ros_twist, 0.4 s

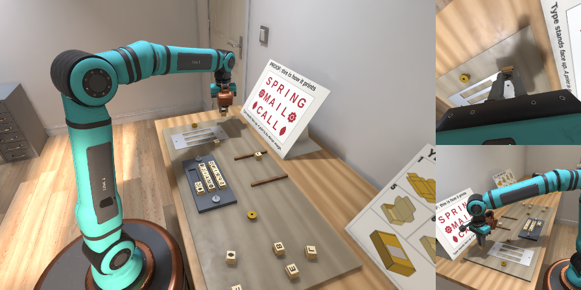R 526 478 910, 0 0 -100, 100 -1 0, 19. Camera 424 -503 1419, 6 81 -58, 100 -9 -2

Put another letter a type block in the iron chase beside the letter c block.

twist: {linear: {x: -0.085, y: -0.253, z: 0.004}, angular: {x: 0.00, y: 0.00, z: 0.15}}
gripper: {position: 0.013}
